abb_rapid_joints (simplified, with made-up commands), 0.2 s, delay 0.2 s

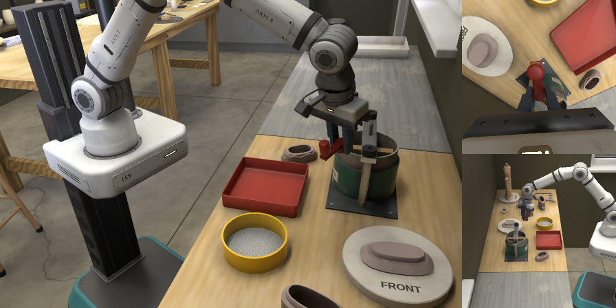R joints -15 36 83 15 55 108, 654 214 188, 4 23 -97, -98 18 0, 25. Torso joints 481. Base. Camera 960 -452 594, -60 62 -51, 75 66 -6
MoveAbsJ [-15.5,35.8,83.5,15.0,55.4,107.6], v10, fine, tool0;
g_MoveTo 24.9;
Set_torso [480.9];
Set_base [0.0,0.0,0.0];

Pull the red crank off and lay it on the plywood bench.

MoveAbsJ [-9.8,39.9,94.7,26.0,38.2,101.8], v400, fine, tool0;
g_MoveTo 0.0;
